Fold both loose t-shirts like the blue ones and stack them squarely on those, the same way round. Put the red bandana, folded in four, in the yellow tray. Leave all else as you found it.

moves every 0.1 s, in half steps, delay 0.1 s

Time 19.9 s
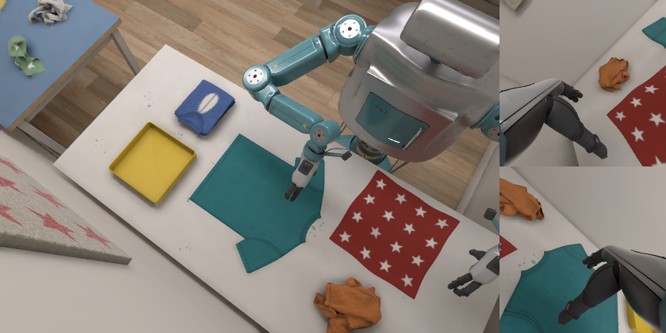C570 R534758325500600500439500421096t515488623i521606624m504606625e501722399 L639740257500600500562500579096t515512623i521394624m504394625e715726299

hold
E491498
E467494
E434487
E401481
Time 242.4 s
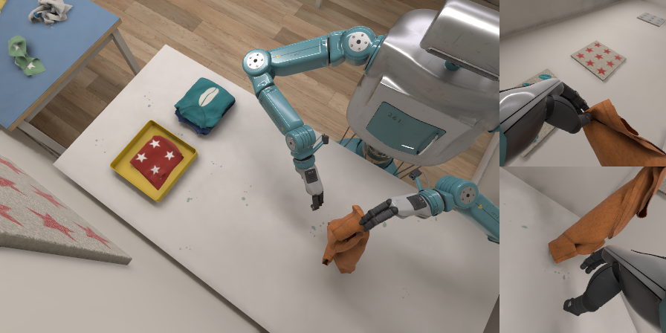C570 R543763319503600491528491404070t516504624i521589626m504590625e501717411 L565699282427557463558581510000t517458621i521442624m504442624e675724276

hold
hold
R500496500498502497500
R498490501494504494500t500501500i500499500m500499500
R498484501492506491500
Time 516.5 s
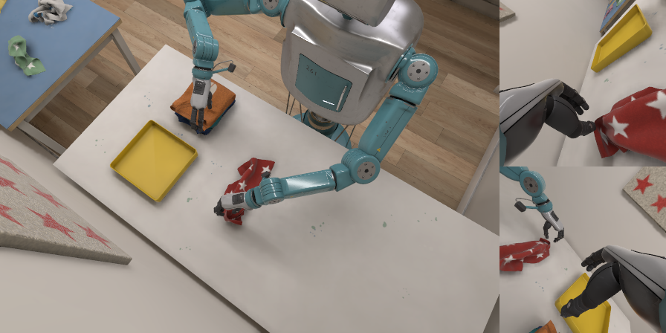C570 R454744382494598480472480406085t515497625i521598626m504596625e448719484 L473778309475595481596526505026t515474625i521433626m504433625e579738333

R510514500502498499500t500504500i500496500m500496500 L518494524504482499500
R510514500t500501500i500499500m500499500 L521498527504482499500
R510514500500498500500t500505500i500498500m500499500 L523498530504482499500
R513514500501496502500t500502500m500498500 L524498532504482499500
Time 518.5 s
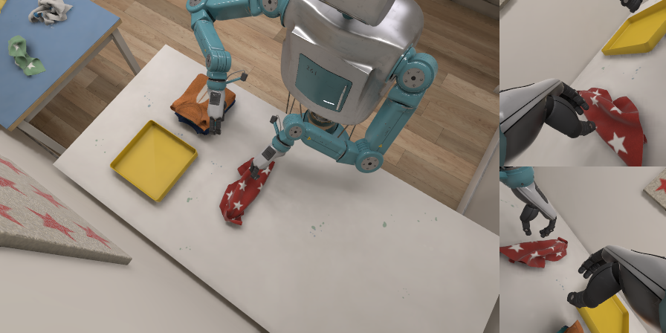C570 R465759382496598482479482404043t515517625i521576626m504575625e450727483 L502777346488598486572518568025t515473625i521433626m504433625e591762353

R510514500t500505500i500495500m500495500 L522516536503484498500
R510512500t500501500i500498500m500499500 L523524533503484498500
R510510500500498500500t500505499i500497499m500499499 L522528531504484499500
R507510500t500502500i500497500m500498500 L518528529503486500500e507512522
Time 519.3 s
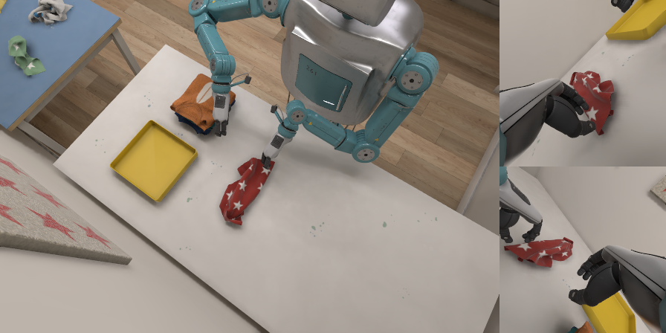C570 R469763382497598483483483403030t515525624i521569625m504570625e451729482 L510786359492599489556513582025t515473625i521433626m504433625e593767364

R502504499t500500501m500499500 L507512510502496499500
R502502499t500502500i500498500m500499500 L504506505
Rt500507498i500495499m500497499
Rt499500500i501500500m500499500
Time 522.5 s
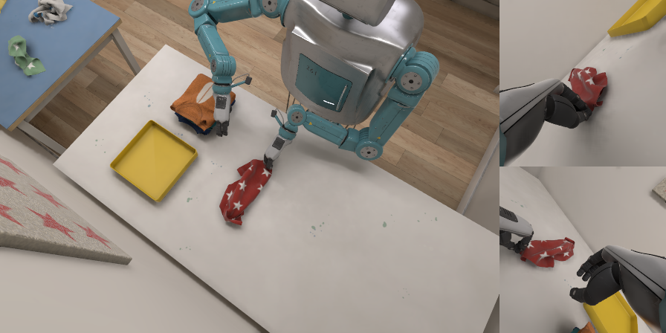C570 R469764381497598483483483403026t515526624i521568626m504568625e452729482 L509796359487597479553525581000t513451622i521448626m504447626e598769365

Lm500506500
Lt503497498i498508497m500504497
Lt504481491i497518492m501511494
L500500500t506469484i496526487m502515492
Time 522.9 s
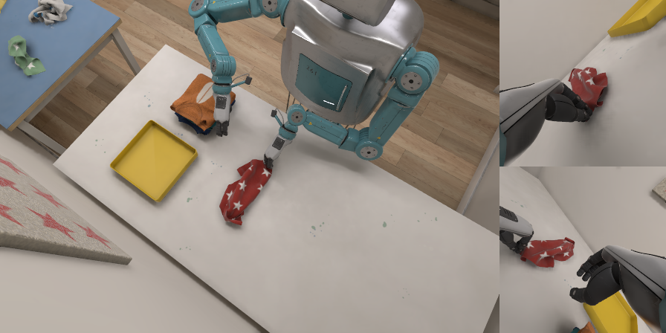C570 R469764381497598483483483403026t515526624i521568626m504568625e452729482 L509796359487597479553525581000t513451623i522449626m503449626e598769365

Lt507469484i497525487m502515492
hold
hold
Lm502515492
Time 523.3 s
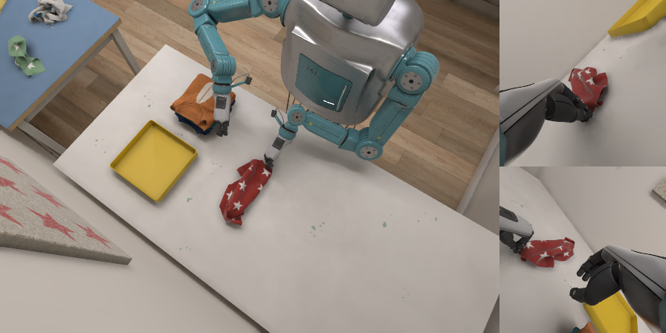C570 R469764381497598483483483403026t515526624i521568626m504568625e452729482 L509796359487597479553525581000t513449623i521453625m504450626e598769365

Lt507469483m501515492
hold
hold
hold
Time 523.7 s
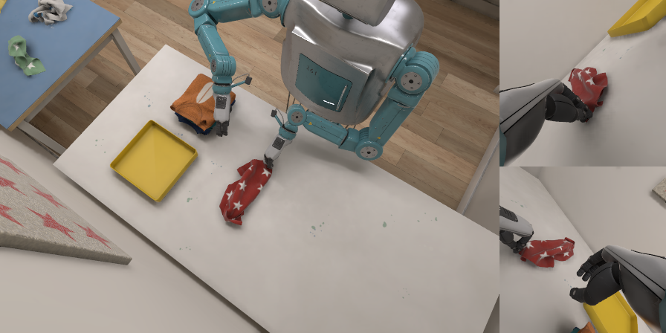C570 R469764381497598483483483403026t515526624i521568626m504568625e452729482 L509796359487597479553525581000t513449623i521453625m504450627e598769365

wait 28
L500496500
L500492500
L500486500t505479489i498515492m501510494
L500484500t503494497i499506497m500506496
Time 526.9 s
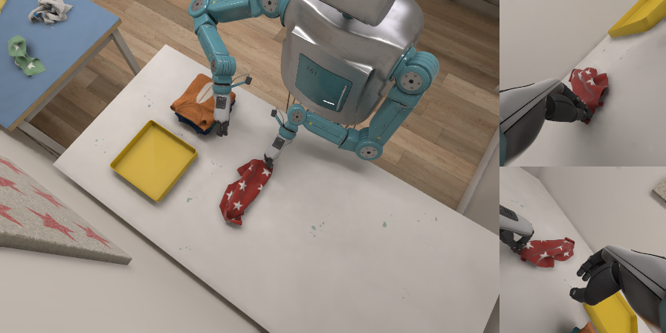C570 R469764381497598483483483403026t515526624i521568626m504568625e452729482 L509795359486597479553525581000t513449623i521453625m504450627e597769365

L499488498t502511501i500493501m500496499
L499494498t502507502i500497501m500501499
L499496498502502499500t502513502i500492501m500496499
L499496498t502511502i501494501m500498500
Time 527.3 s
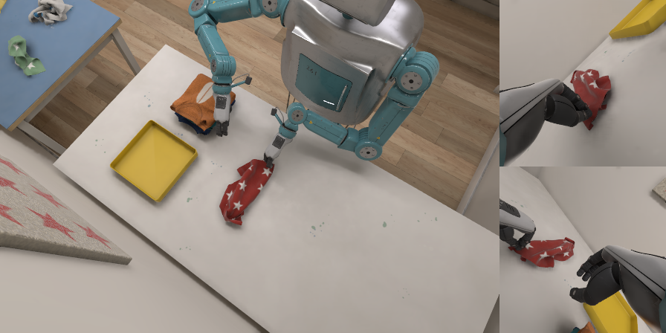C570 R469764381497598483483483403026t515526624i521568626m504568625e452729482 L509792359487597480553524581000t512450622i521451625m504448626e597768365

L498496497502502499500t501517501i502487502m500491500
L498494497t501512502i501493502m500497500
L498494497502502499500t501514502i501491501m500493500
L499494496t501505501i499497500m500497500
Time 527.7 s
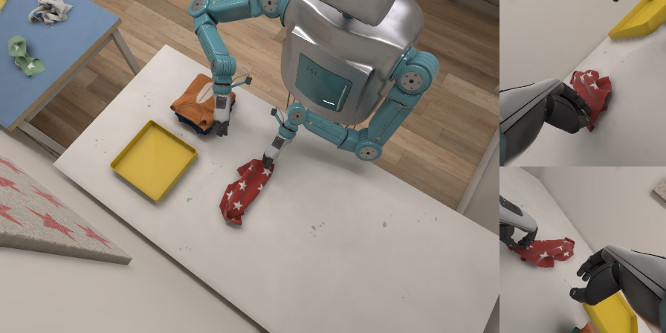C570 R469764381497598483483483403026t515526624i521568626m504568625e452729482 L509791358487597481554523581006t513463623i523442626m504442626e596768364

L499496496502502499500t501509501i499492500m500492500
L498496497t501503501i499497500m500498500
L498494497502502499500t501507500i500493500m500494500
L499494498t501502500i499499499m501499499
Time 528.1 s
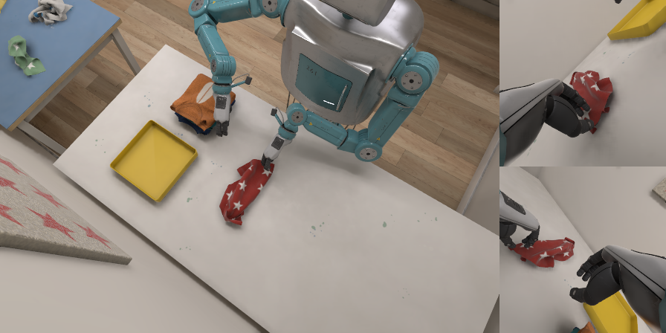C570 R469764381497598483483483403026t515526624i521568626m504568625e452729482 L509790358488598482555522580019t514470624i522436626m504436626e596768363

L500496497502500499500t501507500i499494499m501493499
L499498498t500507501i499493500m500493500
Lt500506500
hold
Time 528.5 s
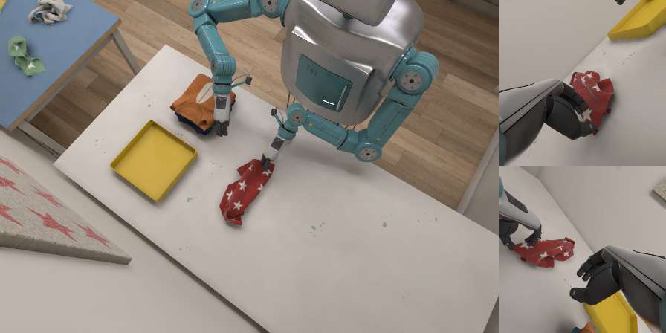C570 R469764381497598483483483403026t515526624i521568626m504568625e452729482 L508790357488598483556521580034t515478625i521429625m504429625e595768363

hold
hold
L500506500503500498500
L502514499505500496500
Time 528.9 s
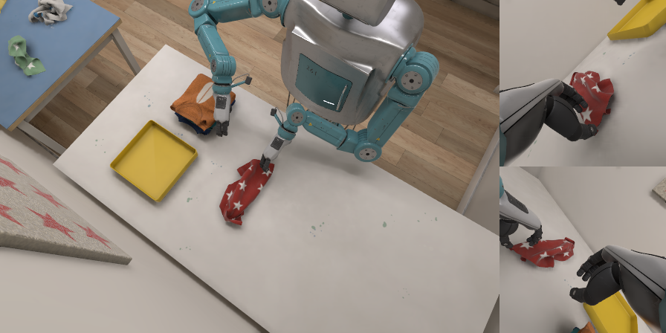C570 R469764381497598483483483403026t515526624i521568626m504568625e452729482 L508790357489598484556520580037t515479624i521427626m504427625e595768363

L503520500508500497500
L503522500508500497500
L501518502506500495500
L501516502505502496500
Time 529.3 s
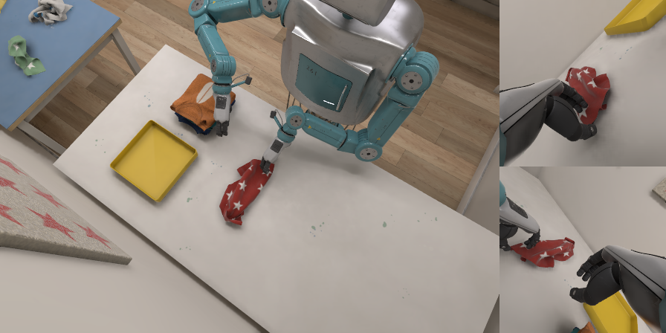C570 R470764381497598483483483403026t515526624i521568626m504568625e452729482 L509794357492599488556514581037t515479624i521427626m504427625e596768364

L500510500503502498500
L502508499503500498500t500498500i500503500m500502500
L499504498t501495499i500504499
L498504497498500501500t501489498i500508498m500503499
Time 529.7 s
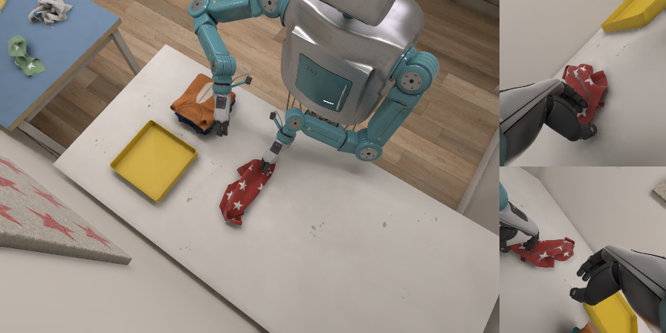C570 R470764381497598483483483403026t515526624i521568626m504568625e452729482 L509795358493599491557511581035t515478624i521429625m504428625e596768364

L498504494495500504500t501483497i500510498m500505499
L499502496
L498500497497500502500t501487497i500508498m500506499
L496498495494500502500t501491497i500507498m500506498
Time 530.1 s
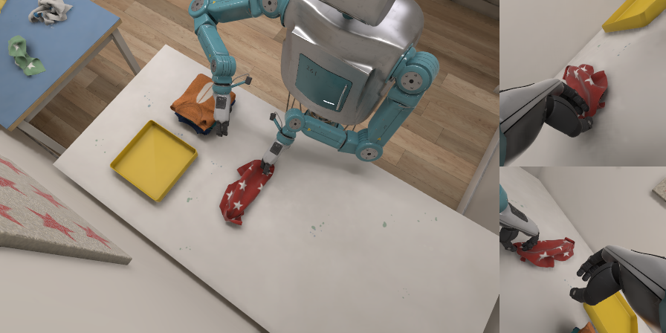C570 R470764381497598483483483403026t515526624i521568626m504568625e452729482 L508796357491599488557514581010t516462621i521439623m504434624e596768364

L496500495492500503500t501493498i500507499m500506499
L498500497495500504500t500495499
L498500497494500505500i500504499m500503500
L498500497492500506500t500495499i500505499m500503500e504498492
